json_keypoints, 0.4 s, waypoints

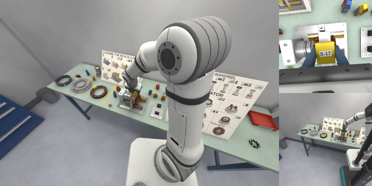R 467 225 144, 26 -8 -96, -29 -96 0, 44. Base. Head 4 49. Camera 2 157 684, 65 5 -76, 8 -100 0
{"arm": {"points": [435.7, 234.4, 259.6, 476.3, 255.5, 144.2, 457.9, 194.4, 144.2]}, "base": [0.0, 0.0, 0.000], "head": [0.078, 0.861]}

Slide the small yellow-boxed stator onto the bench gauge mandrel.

{"arm": {"points": [442.6, 263.2, 264.0, 482.3, 279.8, 148.8, 466.5, 228.3, 148.5]}, "base": [0.0, 0.0, 0.001], "head": [0.075, 0.861]}
